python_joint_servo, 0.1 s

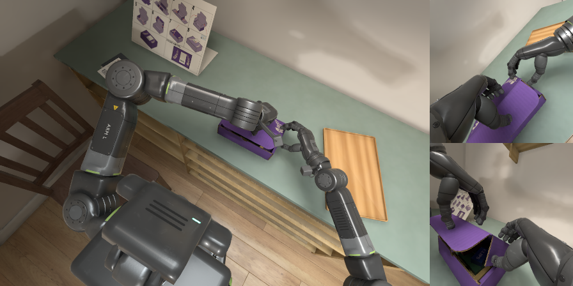R joints 84 56 -77 100 108 -19 5, 594 -116 924, 15 70 -70, 81 32 49, 43, tips 15 18 125, 21 76 125, 4 75 125, -12 76 122, -27 78 110. L joints 123 17 -98 96 75 -69 68, 552 -34 971, 5 -1 -100, -96 27 -5, 50, tips 15 -14 125, 21 -78 125, 4 -79 125, -13 -79 122, -27 -81 109. Torso joints 175. Base. Camera 158 -49 1602, 37 17 -91, 53 -85 5
right.servo_j([1.471, 0.985, -1.335, 1.749, 1.892, -0.330, 0.081])
right.gripper.move(0.043)
right.move_thumb(0.015, 0.018, 0.125)
right.move_index(0.021, 0.076, 0.125)
right.move_middle(0.004, 0.075, 0.125)
right.move_ring(-0.012, 0.076, 0.122)
right.move_little(-0.027, 0.078, 0.110)
left.servo_j([2.151, 0.303, -1.709, 1.670, 1.312, -1.210, 1.192])
left.gripper.move(0.050)
left.move_thumb(0.015, -0.014, 0.125)
left.move_index(0.021, -0.078, 0.125)
left.move_middle(0.004, -0.079, 0.125)
left.move_ring(-0.013, -0.079, 0.122)
left.move_little(-0.027, -0.081, 0.109)
torso.move(0.175)
base.move(0.000, 0.000, 0.000)

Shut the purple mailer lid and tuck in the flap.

right.servo_j([1.432, 1.002, -1.258, 1.715, 1.980, -0.405, -0.031])
right.gripper.move(0.042)
right.move_thumb(0.015, 0.018, 0.124)
right.move_middle(0.004, 0.073, 0.125)
left.servo_j([2.151, 0.304, -1.710, 1.672, 1.309, -1.209, 1.193])
left.gripper.move(0.049)
left.move_thumb(0.015, -0.015, 0.125)
left.move_index(0.021, -0.079, 0.125)
